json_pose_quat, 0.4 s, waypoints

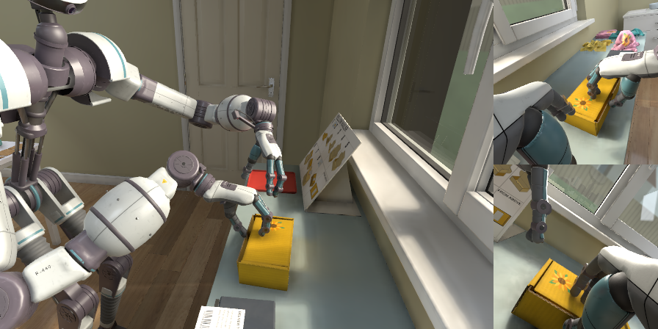R 699 -24 872, 35 2 -94, 94 6 35, 36, tips 21 30 153, 30 88 155, 6 85 153. L 671 148 929, -21 -27 -94, -78 62 0, 119, tips 21 14 152, 30 -129 154, 6 -130 155. Base. Camera 858 -682 1346, -24 89 -39, 96 27 1
{"right": {"position": [0.699, -0.024, 0.872], "rotation": [0.120, 0.673, 0.718, 0.130], "gripper": 0.036, "thumb": [0.021, 0.030, 0.153], "index": [0.030, 0.088, 0.155], "middle": [0.006, 0.085, 0.153]}, "left": {"position": [0.671, 0.148, 0.929], "rotation": [0.157, 0.427, -0.887, 0.078], "gripper": 0.119, "thumb": [0.021, 0.014, 0.152], "index": [0.030, -0.129, 0.154], "middle": [0.006, -0.130, 0.155]}, "base": [0.000, 0.000, 0.000]}

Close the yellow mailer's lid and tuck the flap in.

{"right": {"position": [0.702, -0.023, 0.865], "rotation": [0.151, 0.667, 0.712, 0.160], "gripper": 0.000, "thumb": [0.024, 0.059, 0.144], "index": [0.030, 0.067, 0.149], "middle": [0.006, 0.078, 0.151]}, "left": {"position": [0.672, 0.148, 0.928], "middle": [0.005, -0.130, 0.155]}}
